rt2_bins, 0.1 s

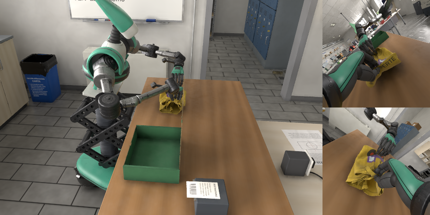R 431 -157 880, 1 25 -97, 11 96 25, 0, tips 14 52 119, 22 58 126, 4 58 127, -12 51 121, -27 52 110. L 432 13 886, -2 -40 -91, 7 91 -40, 0, tips 19 -49 120, 21 -62 127, 4 -55 125, -12 -52 122, -27 -54 110. Base. Camera 482 -1511 1597, -7 87 -49, 100 9 1

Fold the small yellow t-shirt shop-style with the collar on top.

0 129 128 126 128 128 128 255 128 128 128 128 128 128 128 128 128 128 128 128 128 128 128 129 129 126 128 128 128 255 128 128 128 128 128 128 128 128 128 128 128 128 128 128 128 128 128 128
